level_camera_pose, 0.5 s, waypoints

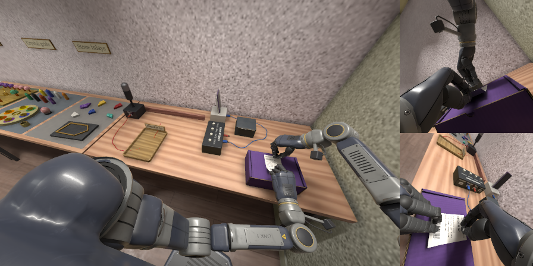R 357 511 370, -1 100 1, -74 -1 67, 0, tips 15 41 124, 21 51 125, 5 49 125, -12 51 122, -28 90 109. L 335 518 293, 16 57 80, -2 82 -58, 0, tips 14 -39 123, 23 -49 125, 6 -51 124, -10 -43 56, -22 -42 51. Base. Head 30 44. Camera 627, 0 70 72, 100 0 0
R589628343499600501426499567000t500500500i500500500m500500500r500500500l500500500 L584630323516557580498582442000t500500500i500500500m500500500r500500500l500500500 B500500500 E500500

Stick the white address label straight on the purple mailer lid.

R589631343499600501426499567000t501503499i499498499r500501500 Lt502491497i498507497m500505497r500500501
